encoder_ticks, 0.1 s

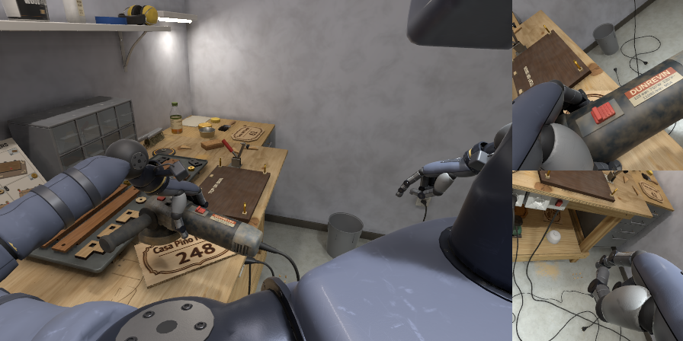R joints 33 111 -32 131 96 -44 15, 402 -358 223, 0 1 -100, 95 31 1, 0, tips 33 78 94, 29 109 122, 5 40 64, -10 38 59, -22 37 54. L joints 70 59 -63 108 92 -66 6, 507 189 175, -17 -13 -98, -73 68 3, 47, tips 18 -14 124, 19 -78 125, 3 -74 125, -13 -72 122, -28 -90 109. Torso joints 741. Base. Camera -39 209 586, 86 -26 -45, -27 -96 4
2427,3310,1686,3541,3146,1543,2218,0,33,78,94,29,109,122,5,40,64,-10,38,59,-22,37,54,2841,2724,1330,3279,3097,1296,2112,47,18,-14,124,19,-78,125,3,-74,125,-13,-72,122,-28,-90,109,741,0,0,2048

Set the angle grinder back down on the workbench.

2433,3317,1676,3544,3149,1550,2214,0,33,78,95,29,109,122,5,41,64,-10,38,59,-22,38,55,2834,2814,1341,3336,3117,1302,2114,32,17,-47,116,20,-59,121,4,-67,123,-12,-67,121,-28,-89,109,741,0,0,2048
